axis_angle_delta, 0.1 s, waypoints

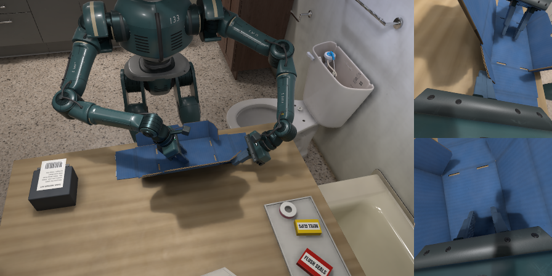R 479 22 18, 1 49 -87, 100 -1 1, 35. L 553 194 32, -4 -74 -68, -100 3 3, 0. Base. Camera 1167 -98 924, -63 19 -75, 24 97 4

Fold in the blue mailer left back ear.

right position: -0.4 0.1 -1.5; rotation: -0.81 -0.18 0.55 1.4; gripper: 3.6
left position: -1.9 -0.6 0.7; rotation: -0.02 -0.95 0.31 3.5; gripper: 0.0
base: 0.0 0.0 0.0
